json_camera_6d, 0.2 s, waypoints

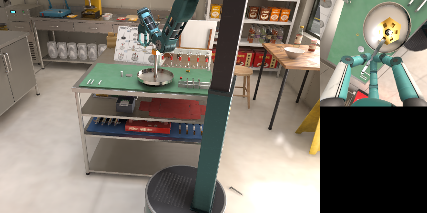R -98 -410 1700, -1 76 65, -2 65 -76, 3, tips 0 -15 152, 6 3 149, -6 4 148. Base. Camera 1558, 4 -87 -49
{"arm": {"position": [-0.098, -0.410, 1.700], "rotation": [1.000, 0.024, -0.007, -0.021, 0.649, -0.760], "gripper": 0.003, "thumb": [0.000, -0.015, 0.152], "index": [0.006, 0.003, 0.149], "middle": [-0.006, 0.004, 0.148]}, "base": [0.000, 0.000, 0.000]}

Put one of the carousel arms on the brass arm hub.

{"arm": {"position": [-0.095, -0.393, 1.709], "rotation": [1.000, 0.024, -0.007, -0.021, 0.649, -0.760], "gripper": 0.000, "thumb": [0.000, 0.000, 0.144], "index": [-0.007, -0.004, 0.140], "middle": [0.006, -0.003, 0.140]}, "base": [0.000, 0.000, 0.001]}
